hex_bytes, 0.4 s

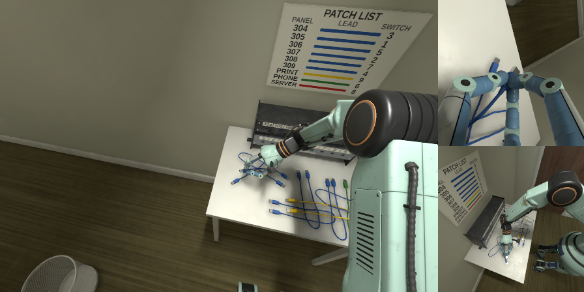R 113 648 395, -71 70 -7, -44 -37 82, 5, tips 0 -13 145, 4 2 141, -11 9 146. Base. Camera 758, 0 78 62, 100 0 0

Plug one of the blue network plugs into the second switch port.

76A8B66224025D8C28FFF80080080080F7F68047FD7E57F7800800800
